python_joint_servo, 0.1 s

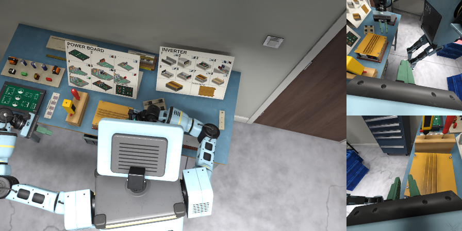R joints 82 27 -72 101 -89 49 -33, 457 65 135, -3 82 -57, 100 4 1, 21. L joints 109 74 -80 81 -36 106 -92, 414 401 287, -29 -76 -58, -94 35 0, 0. Torso joints 449. Base. Camera -80 -42 1738, 33 -11 -94, -14 -99 6
right.servo_j([1.433, 0.472, -1.251, 1.765, -1.546, 0.856, -0.576])
right.gripper.move(0.021)
left.servo_j([1.911, 1.296, -1.401, 1.410, -0.634, 1.851, -1.607])
left.gripper.move(0.000)
torso.move(0.449)
base.move(0.000, 0.000, 0.000)

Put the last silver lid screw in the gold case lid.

right.servo_j([1.454, 0.471, -1.242, 1.779, -1.541, 0.870, -0.551])
left.servo_j([1.912, 1.296, -1.400, 1.410, -0.632, 1.852, -1.605])
